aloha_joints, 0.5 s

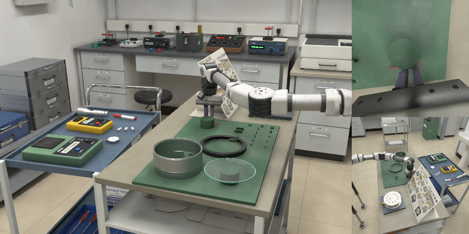R joints -13 84 78 63 -80 -98 37, 859 -203 31, 0 0 -100, 100 8 -1, 12. Torso joints 611. Base. Camera 422 1338 632, 34 -88 -35, -94 -35 -2
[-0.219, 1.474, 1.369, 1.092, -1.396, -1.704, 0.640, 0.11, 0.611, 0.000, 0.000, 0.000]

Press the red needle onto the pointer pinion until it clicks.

[-0.259, 1.541, 1.289, 1.213, -1.447, -1.822, 0.618, 0.00, 0.611, 0.000, 0.000, 0.000]
